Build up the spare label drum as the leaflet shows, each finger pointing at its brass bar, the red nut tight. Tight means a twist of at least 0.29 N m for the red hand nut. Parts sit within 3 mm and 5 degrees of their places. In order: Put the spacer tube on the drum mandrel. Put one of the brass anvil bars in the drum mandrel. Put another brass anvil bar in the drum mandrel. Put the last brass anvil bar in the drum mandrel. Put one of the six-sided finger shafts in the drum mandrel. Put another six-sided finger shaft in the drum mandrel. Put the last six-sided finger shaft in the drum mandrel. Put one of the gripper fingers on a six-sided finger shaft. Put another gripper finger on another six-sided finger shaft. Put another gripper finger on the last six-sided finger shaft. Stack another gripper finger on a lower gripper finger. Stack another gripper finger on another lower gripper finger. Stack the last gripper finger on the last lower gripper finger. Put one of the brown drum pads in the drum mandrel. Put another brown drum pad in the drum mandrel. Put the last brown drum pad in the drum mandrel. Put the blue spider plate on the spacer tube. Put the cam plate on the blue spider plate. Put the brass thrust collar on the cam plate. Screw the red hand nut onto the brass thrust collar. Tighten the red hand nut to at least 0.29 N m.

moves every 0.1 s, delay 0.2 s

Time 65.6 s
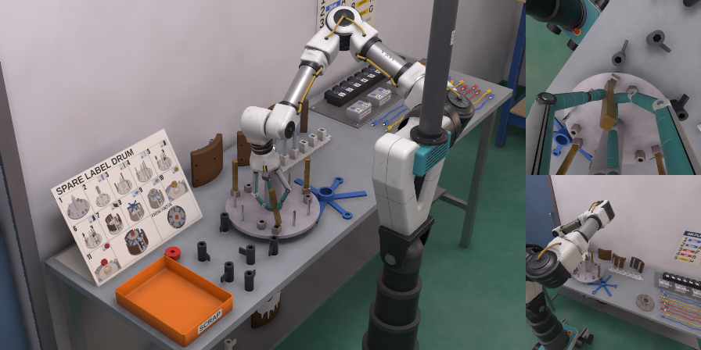C535 R511844694515599505412511546004t500482698i502502700m495502699e560729744

R495502497
R497502497500500501500
R501502499499500504500
R505501500498500507500
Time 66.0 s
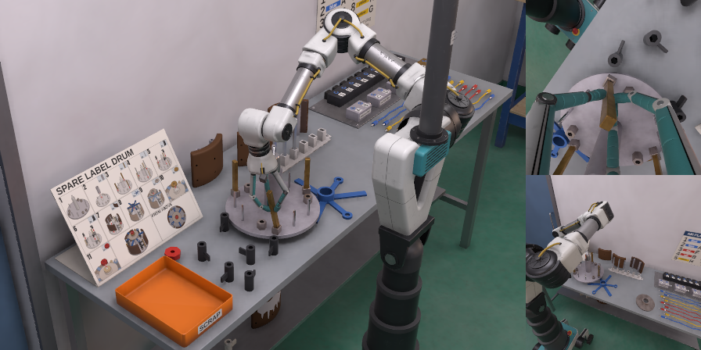C535 R510845693515599505412511546004t500482698i502502700m495502699e559730743

R508501501498500508500
R509501501498500508500
R509502501498500508500
R508501501498500508500e517497513
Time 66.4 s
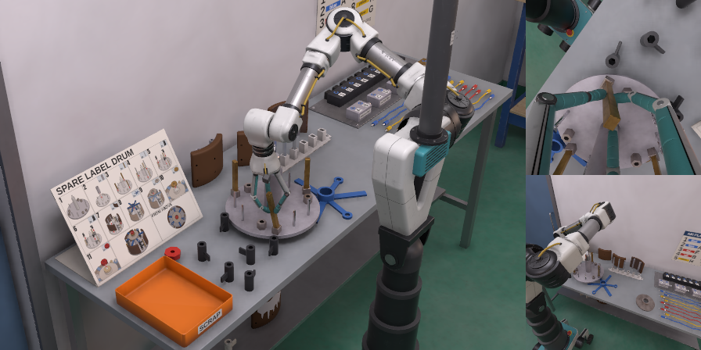C535 R511846693507600503411505546004t500482698i502502700m495502699e564729747

R508501501498500508500
R506502500
R503503498499500503500
R501504498
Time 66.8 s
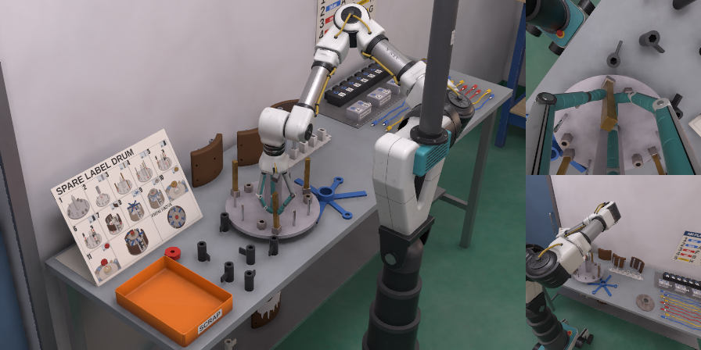C535 R512847694499600501411499546004t500482698i502502700m495502699e568728751

R500505498
R500504498
R500504499
hold
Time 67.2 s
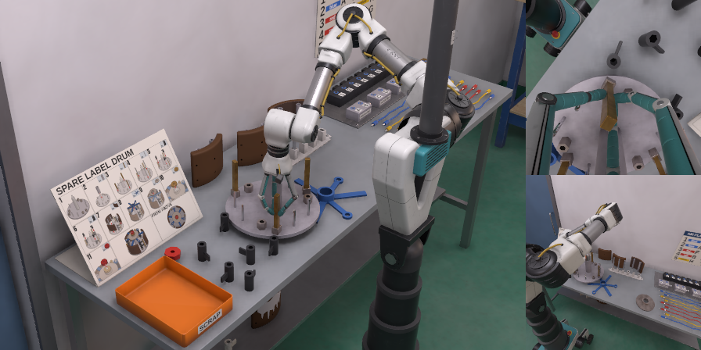C535 R513849694496600500411497546004t500482698i502502700m495502699e569730752

R501501499
hold
hold
Rt500510497i486492493m513493494
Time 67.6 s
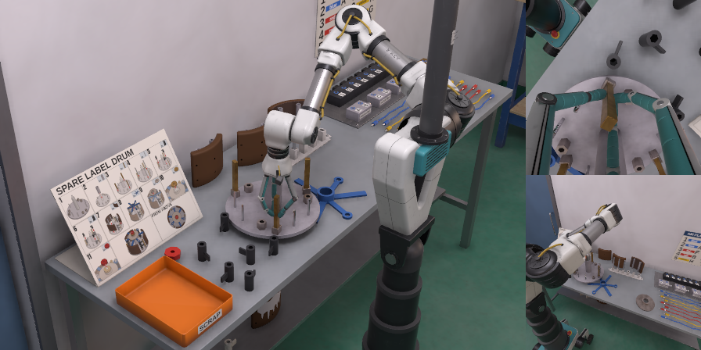C535 R513850694496600500411497546004t500482698i502502700m495502699e569730752

R500500498t500501500i499499500m501499500
R500499498t500499500i501500500m499500500
R500498499t500499500i501501500m499500500
R500493499t500499500i502501500m499501500
R500485499t500498500m498501500
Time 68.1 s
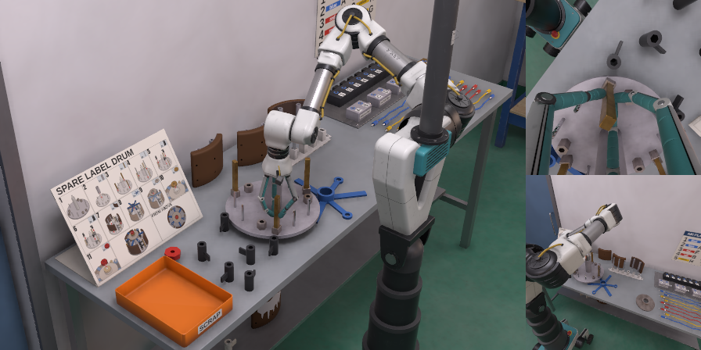C535 R513850694496600500411497546008t500480699i504503700m493503700e569730752

R501472498t500491500i510505499m491506500
R501462498t500486500i518510499m485509500e513476498
R500455498t500490501i517509500m487508500
R501453500t500497500m492505500
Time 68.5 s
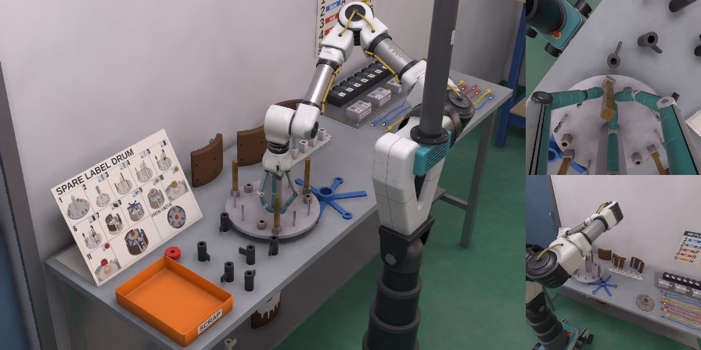C535 R513842694496600500411497546029t500470699i514508699m484509699e571726752

R506459505t500502500i503502500
R514468514500498499500t500503500
R524477529500497499500t500504500
R533481542500495499500t500504500e555495525
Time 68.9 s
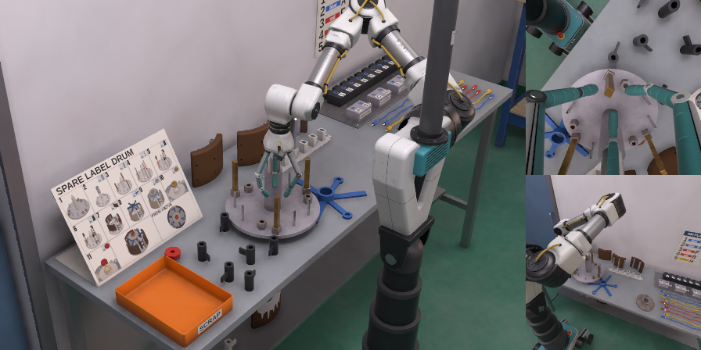C535 R514829695496600500411496546045t500468699i524513700m476513700e576719752

R537486553500495499500e564501528
R537488560500494499500e568505526
R532492564500493499500
R526494568501493499500
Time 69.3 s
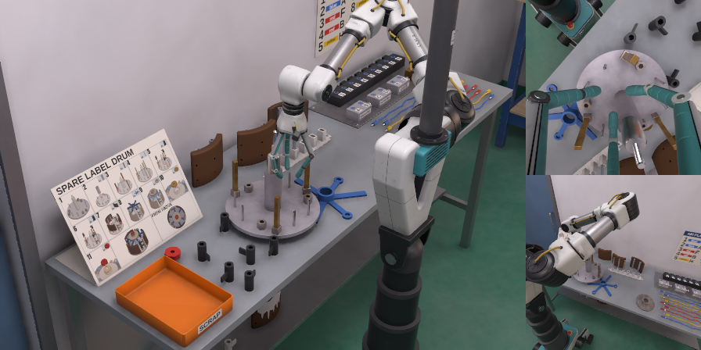C535 R527823713497600500408497540042t500472699i524514699m476514700e600718762

R518497570501493498500
R510497572501492498500e538517511
R501499572501492498500e524515508
R493501572501492499500e512514506
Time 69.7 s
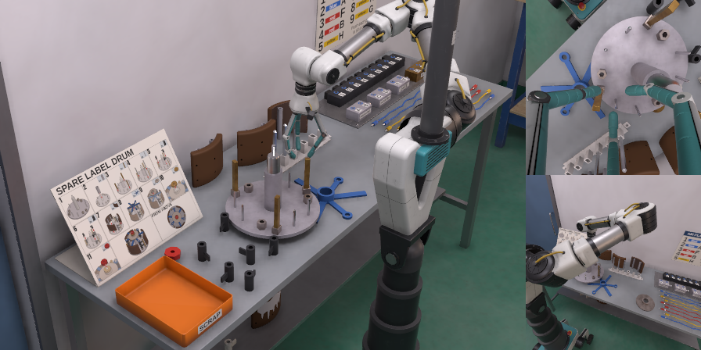C535 R534822738498600499405498532042t500472699i524514699m476514700e618724768

R484503570501493499500e498513505
R477504569501493499500e486511503
R470505566501493499500
R467507561501494499500
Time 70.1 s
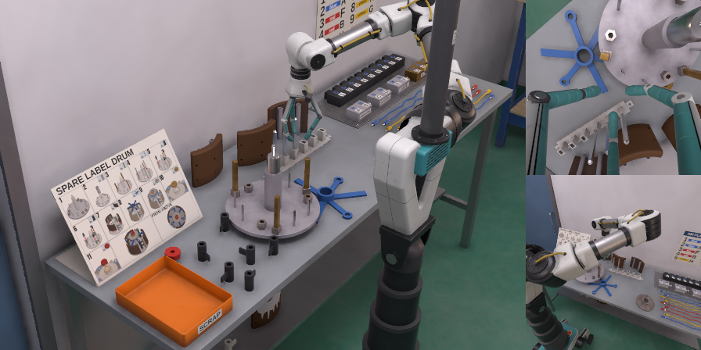C535 R530823763499600499403500523042t500472699i524514699m476514700e619728770

R468510552501495500500
R472512541502496500500
R480514525e476512499
R489514512e485507499
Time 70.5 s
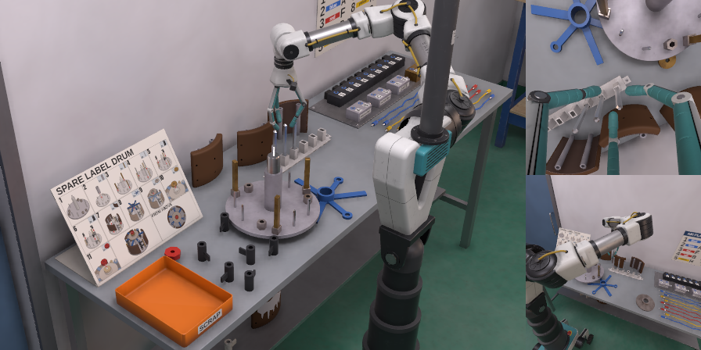C535 R519826783501600498401501517042t500472699i524514699m476514700e607733770

R496510503501499501500e494504500
Re499503501
R500501499
hold
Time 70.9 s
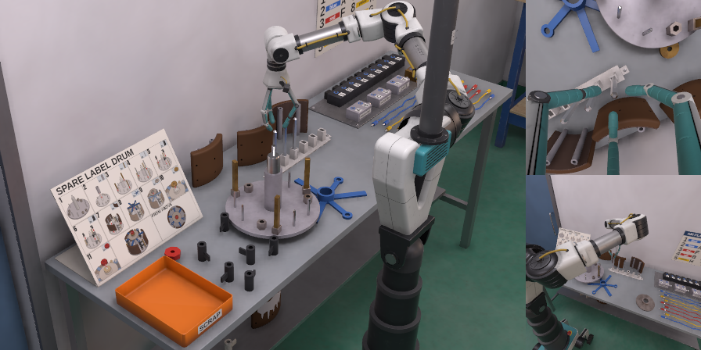C535 R516831787500600499401500515042t500472699i524514699m476514700e604734770

hold
R499503499501502500500t500502500i498498500m503499500
R498507500501504500500t500504500i496497500m504498500
R498512500t500504500m504497500
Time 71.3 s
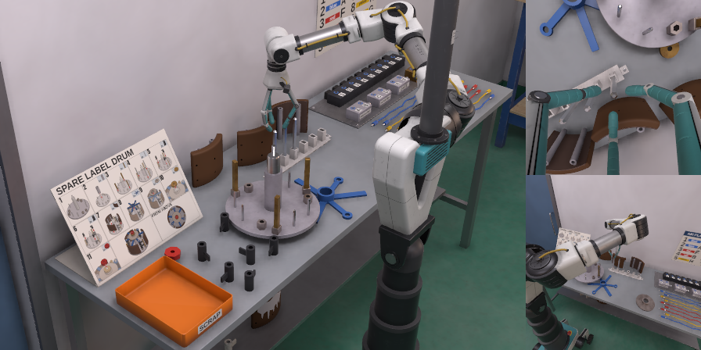C535 R516831787500600499401500515042t500472699i523514699m476514700e604734770

R499513499500502501500t500504500i496498500m504497500
R500514498t500504500i496498500m504497500
R501514498t500504500i496498500m504498500
R500513498t500504500i496498500m504498500
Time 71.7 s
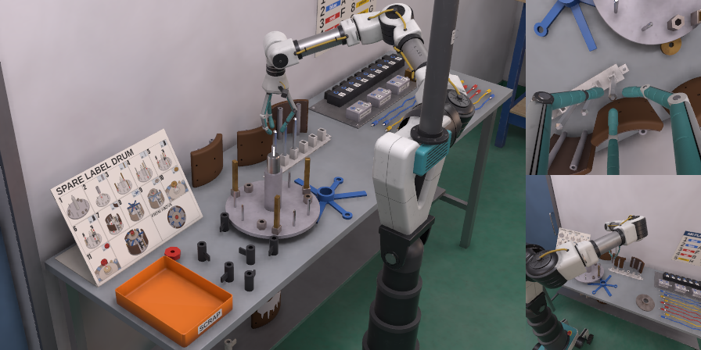C535 R515836787499600500402499518029t500479699i518510699m482510699e603737770

R500512499t500504500i496498500m504498500
R500508498t500504500i496498500m504498500
Rt500504500i496498500m504498500
Rt500504500i496498500m504498500
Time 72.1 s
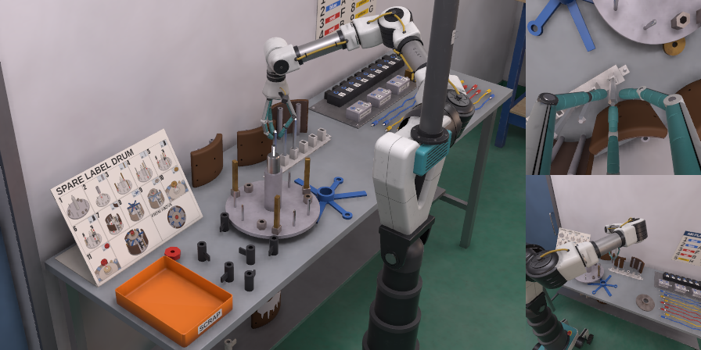C535 R515840787499600500402499518019t500483699i514508699m487507699e602739771

Rt500504500i496498500m504498500
Rt500504500i496498500m504498500
Rt500499500i499499500m501499500
Rt500507497i490494495m511494495
Rt500515494i480488490m521488490
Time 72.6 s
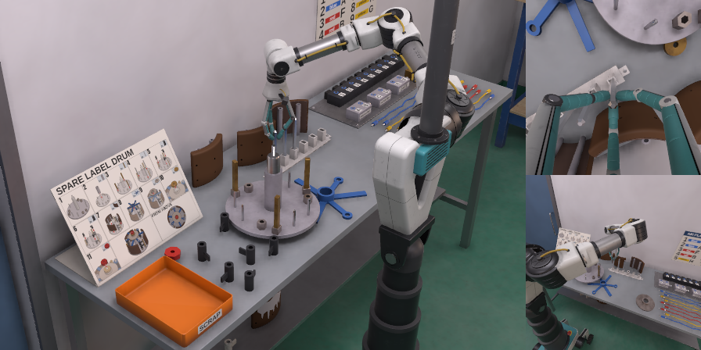C535 R515841787499600500402499518008t500488699i508505699m492505699e602739771

Rt500522491i473485486m527485486
hold
Rt500520492
Rm526484487
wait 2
R501497499
hold
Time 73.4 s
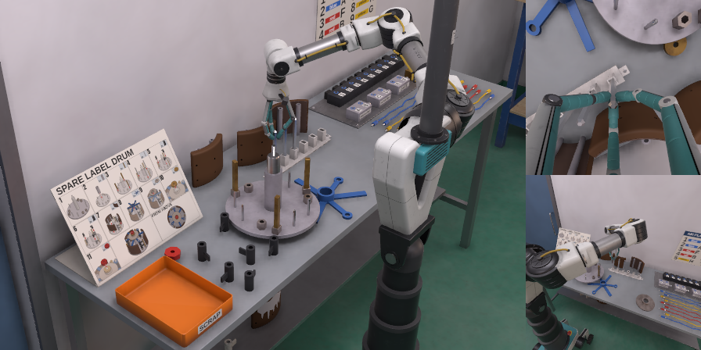C535 R515841787499600500402499518006t500490698i508505699m492505699e602739771

hold
hold
R500490498
R500481498
R500468498e502486497
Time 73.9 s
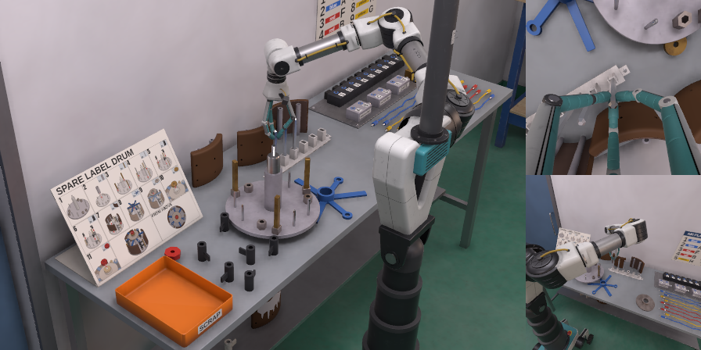C535 R515841787499600500402499518006t500490698i508505699m492505699e603739771

R500462497
R496460492500501499500
R492464483
R484469469500503499500
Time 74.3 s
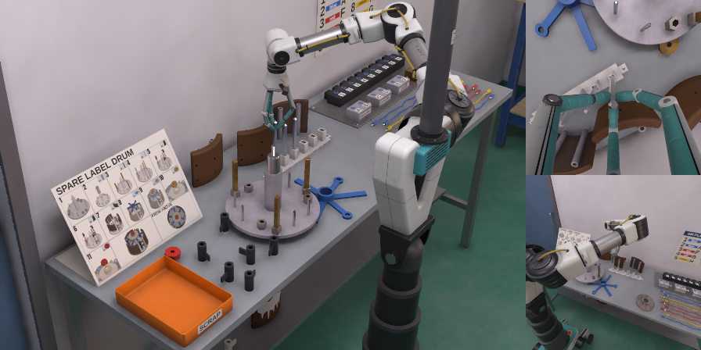C535 R515831787499600500402499518006t500490698i508505699m492505699e604735770

R478472455500504500500e483483490
R474476443500506500500e479483488
R474479436500506500500e477482486
R477482432500507500500e478484486
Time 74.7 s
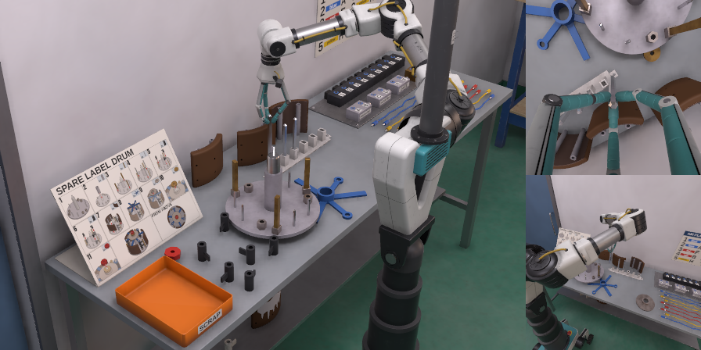C535 R508819774499600500403499523006t500490698i508505699m492505699e599728766

R481485430500507500500e477484485
R485487429500507500500e479484484
R489490427499506500500e479484483
R493493427499506500500
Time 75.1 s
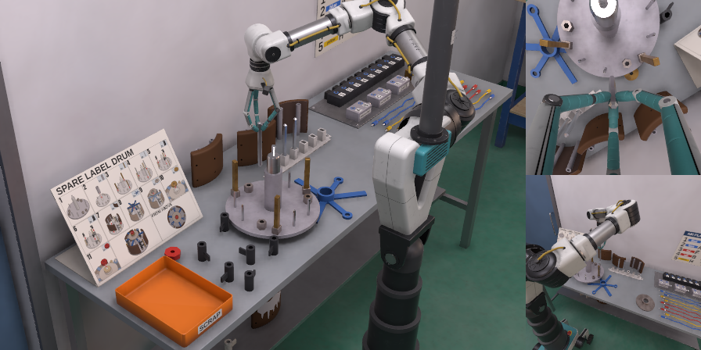C535 R502815753499600500405499530006t500490698i508505699m492505699e592723762

R498495427500507500500
R503498427500507500500
R507501427500507500500e482485481
R510507430499506500500e483487482
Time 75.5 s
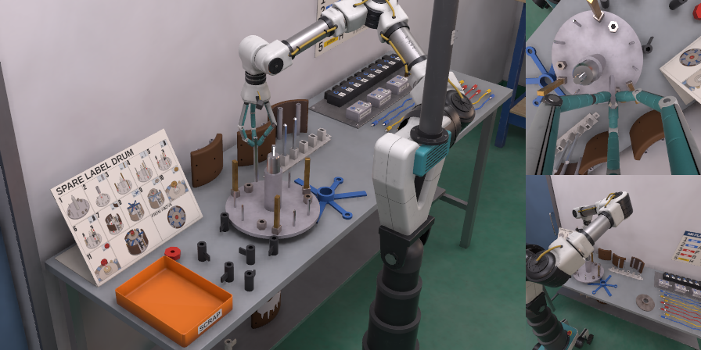C535 R499813728500600500407499538006t500490698i508505699m492505699e585717756

R512513436499506500500t500518493i475484487m526484486
R511519450
R509523466499503500500
R505522482
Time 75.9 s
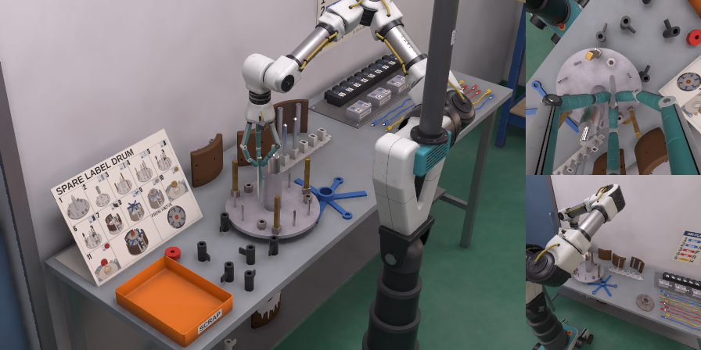C535 R502816705499600500410499544006t500490698i508505699m492504699e578712748

R503517492
R501510497
hold
hold
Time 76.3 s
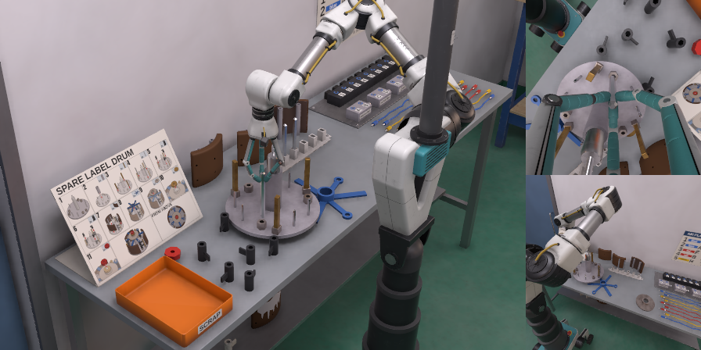C535 R504824699500600500411500546006t500490698i508504699m493504699e574714747

hold
hold
hold
hold
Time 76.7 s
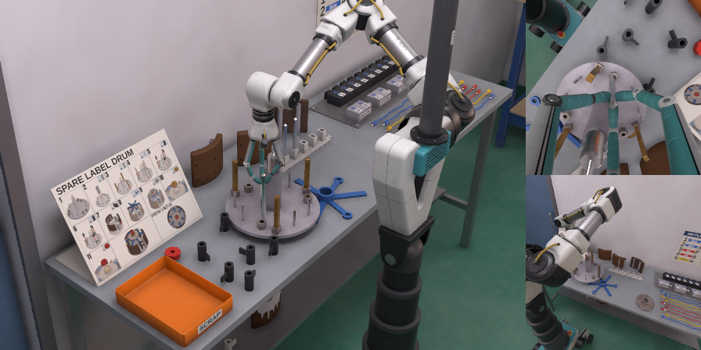C535 R504824699500600499411500546006t500489698i508504699m493504699e574714747

R500499499
hold
R500499499501500500500
R500499498
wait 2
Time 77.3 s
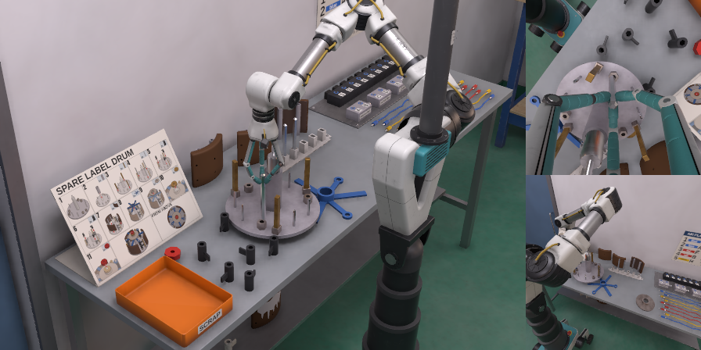C535 R504824699500600500411500546006t500489698i508504699m493504699e574714747

R500500499
R499502499501500501500
R499504498501500502500
R499505497501500502500
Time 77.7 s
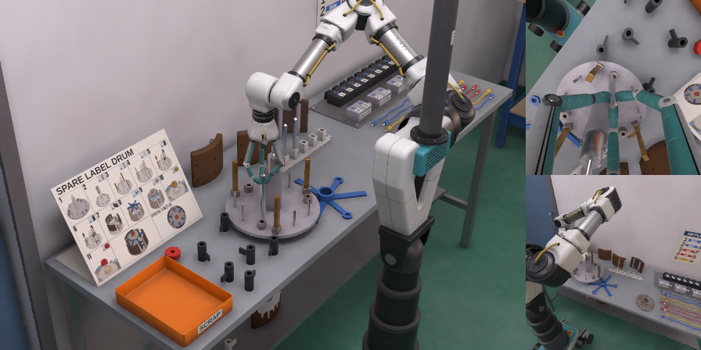C535 R504825699499600500411499546006t500489698i508504699m493504699e573714747

R500506498e499500499
R500506499
R500506499
R500506498
